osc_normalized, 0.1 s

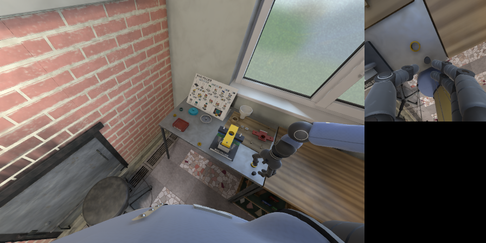R 427 -472 884, 0 0 -100, -90 -44 0, 28, tips 0 -26 177, 15 24 178, -15 24 178. Base. Head 2 50. Camera 130 -8 1671, 64 3 -77, 4 -100 -1

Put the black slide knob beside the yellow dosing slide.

[-0.002, -0.005, -0.077, -0.001, 0.001, -0.027, 0.63, 0.000, 0.000, 0.000, 0.000, 0.000, 0.000, 0.000, 0.000, 0.000, 0.000, 0.000, 0.000, 0.000, 0.000]
